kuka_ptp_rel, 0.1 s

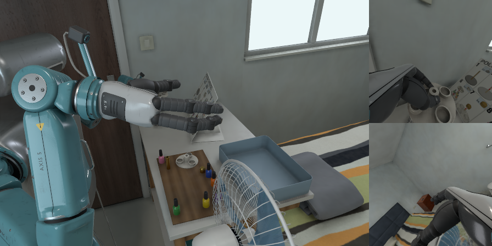R joints 85 39 -14 121 31 -108 116, 521 -299 641, 86 48 -18, 48 -87 -6, 96, tips 15 -12 123, 21 106 124, 4 106 125. L joints -5 41 60 89 31 -56 66, 345 780 212, 76 7 -64, 10 -100 0, 10, tips 16 -29 124, 16 -65 125, 7 -45 62. Torso joints 318. Base. Camera 507 -663 805, 0 87 -50, 100 -3 -5

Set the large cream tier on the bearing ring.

L: PTP_REL {A1 0.08, A2 -0.17, A3 -0.17, A4 -0.24, A5 -0.08, A6 0.36, A7 -0.10}
L: GRIP(0.0)
